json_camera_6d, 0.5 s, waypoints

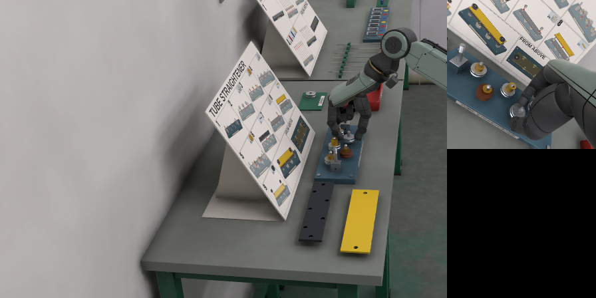R 314 -38 1866, 11 88 46, -96 -2 27, 13, tips 19 34 148, 21 78 150, 8 54 76, -14 51 67. Base. Camera 1749, -11 -88 -46
{"arm": {"position": [0.314, -0.038, 1.866], "rotation": [-0.246, 0.469, -0.848, -0.963, -0.017, 0.270], "gripper": 0.013, "thumb": [0.019, 0.034, 0.148], "index": [0.021, 0.078, 0.150], "middle": [0.008, 0.054, 0.076], "ring": [-0.014, 0.051, 0.067]}, "base": [0.000, 0.000, 0.000]}

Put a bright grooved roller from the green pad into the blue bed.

{"arm": {"position": [0.314, -0.035, 1.868], "rotation": [-0.246, 0.469, -0.848, -0.963, -0.018, 0.270], "gripper": 0.011, "thumb": [0.019, 0.033, 0.148], "index": [0.021, 0.077, 0.150], "middle": [0.008, 0.053, 0.076], "ring": [-0.014, 0.051, 0.067]}, "base": [0.000, 0.000, 0.000]}
